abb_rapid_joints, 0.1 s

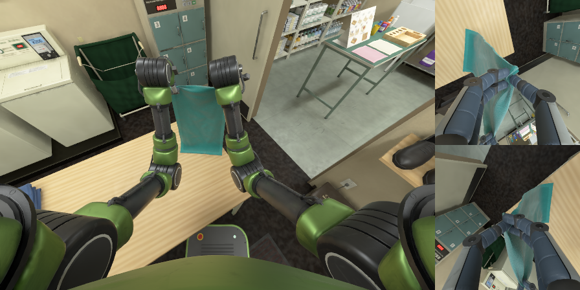R joints -26 37 113 -28 -88 -161, 668 -21 1230, 42 0 -91, -90 14 -42, 0, tips 0 -4 144, 12 1 145, -12 9 146. L joints -7 33 122 -11 -90 -171, 665 188 1232, 43 -1 -90, 90 14 42, 0, tips 0 11 146, 12 -5 146, -12 -5 146. Torso joints 663. Base. Head 0 57. Camera 116 11 1656, 53 -1 -85, 0 -100 1
T_ROB_R: MoveAbsJ [-25.7,37.3,112.6,-28.1,-88.3,-160.5], vmax, fine, tool0;
T_ROB_R: g_MoveTo 0.0;
T_ROB_R: Set_thumb [0.0,-3.8,143.8];
T_ROB_R: Set_index [11.5,0.6,144.8];
T_ROB_R: Set_middle [-11.5,8.9,145.8];
T_ROB_L: MoveAbsJ [-7.0,33.5,121.8,-11.3,-90.0,-171.1], vmax, fine, tool0;
T_ROB_L: g_MoveTo 0.0;
T_ROB_L: Set_thumb [0.0,11.0,145.9];
T_ROB_L: Set_index [11.5,-5.1,146.2];
T_ROB_L: Set_middle [-11.5,-5.1,146.2];
Set_torso [663.2];
Set_base [0.0,0.0,0.0];
Set_head [-0.1,57.2];

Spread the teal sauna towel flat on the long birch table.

T_ROB_R: MoveAbsJ [-25.6,37.5,112.5,-28.1,-88.5,-160.7], vmax, fine, tool0;
T_ROB_R: Set_thumb [0.0,15.5,132.1];
T_ROB_R: Set_index [11.5,-11.8,137.6];
T_ROB_R: Set_middle [-11.5,-7.0,138.5];
T_ROB_L: MoveAbsJ [-7.1,33.6,121.9,-11.4,-90.2,-171.1], vmax, fine, tool0;
T_ROB_L: Set_thumb [0.0,-13.7,132.7];
T_ROB_L: Set_index [11.5,11.6,138.3];
T_ROB_L: Set_middle [-11.5,11.7,138.0];
Set_torso [668.5];
Set_base [0.0,0.2,0.0];
